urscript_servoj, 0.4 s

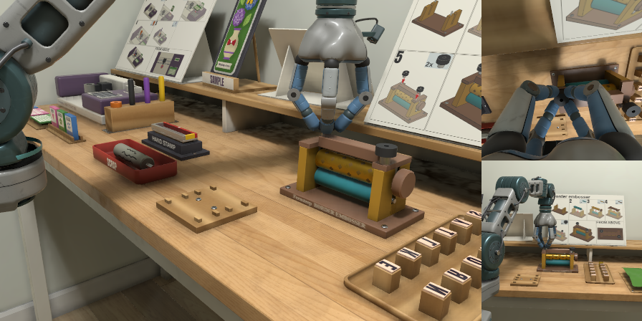R joints 21 1 38 59 -1 84 123, 656 -239 119, 0 0 -100, -82 -58 0, 20, tips 0 -20 157, 19 0 157, 0 19 156, -20 0 157. Torso joints 482. Base. Camera 87 -639 280, 65 69 -32, 73 -69 1
servoj([0.3623, 0.0259, 0.6602, 1.0283, -0.0087, 1.4584, 2.1474])
rq_move(223)
set_thumb([0.000, -0.020, 0.157])
set_index([0.019, 0.000, 0.157])
set_middle([0.000, 0.019, 0.156])
set_ring([-0.020, 0.000, 0.157])
set_torso([0.482])
set_base([0.000, 0.000, 0.0000])

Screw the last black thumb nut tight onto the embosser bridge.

servoj([0.3248, 0.0694, 0.6579, 1.0339, 0.0153, 1.4481, 2.7427])
rq_move(224)
set_thumb([0.000, -0.022, 0.157])
set_index([0.021, 0.000, 0.157])
set_middle([0.000, 0.020, 0.156])
set_ring([-0.022, 0.000, 0.157])
set_base([0.000, 0.000, 0.0001])
